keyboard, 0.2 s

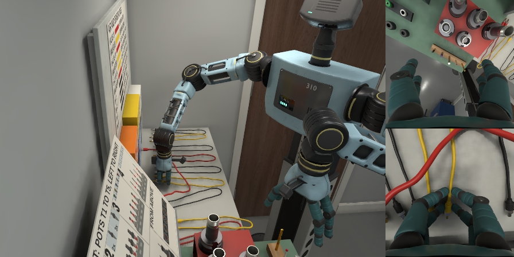R -80 826 982, 1 100 1, 0 1 -100, 2, tips 19 -8 132, 19 10 132, -19 10 132, -19 -17 132. L 256 472 458, 0 100 0, -60 0 80, 112, tips 19 66 131, 19 -66 131, -19 -66 131, -19 66 131. Base. Camera 1646, 3 49 87, 100 -5 0

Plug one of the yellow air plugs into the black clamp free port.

R> d1 r8 w1 x2 index 0 -3 0 middle 0 2 0 L> d1
